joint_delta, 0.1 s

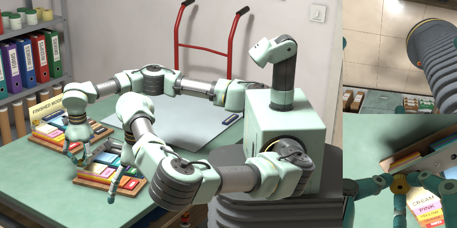R joints 96 26 -98 58 -117 107 -10, 636 -230 923, 0 0 -100, -99 -14 0, 21, tips 0 -19 145, 17 9 145, -16 9 145. L joints 109 37 -85 112 -113 122 -55, 428 151 1049, 0 0 -100, 0 -100 0, 142, tips 0 82 147, 71 -41 147, -71 -41 147. Torso joints 309. Base. Camera 369 1353 1840, -2 -90 -43, -100 3 -1

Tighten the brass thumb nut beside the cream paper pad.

R486505535506464519860485t500514493i483491490m516489490 B500500500
